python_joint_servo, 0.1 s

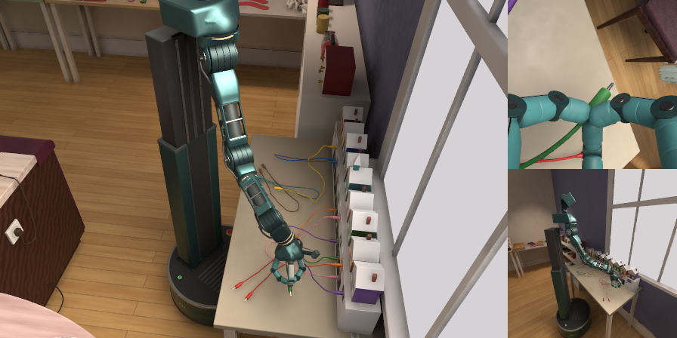R joints 26 22 62 30 -64 63, 571 -213 117, 38 -41 -83, -36 -89 28, 2, tips 0 -11 136, 5 3 133, -9 5 136. Torso joints 827. Base. Camera 939 -867 1309, -47 57 -67, 77 64 2
arm.servo_j([0.446, 0.389, 1.082, 0.532, -1.118, 1.096])
arm.gripper.move(0.002)
arm.move_thumb(0.000, -0.011, 0.136)
arm.move_index(0.005, 0.003, 0.133)
arm.move_middle(-0.009, 0.005, 0.136)
torso.move(0.827)
base.move(0.000, 0.000, 0.000)

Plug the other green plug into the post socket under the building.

arm.servo_j([0.446, 0.387, 1.093, 0.530, -1.125, 1.100])
arm.gripper.move(0.000)
arm.move_thumb(0.000, -0.007, 0.133)
arm.move_index(0.003, 0.001, 0.132)
arm.move_middle(-0.003, 0.002, 0.132)
base.move(0.000, 0.000, 0.001)
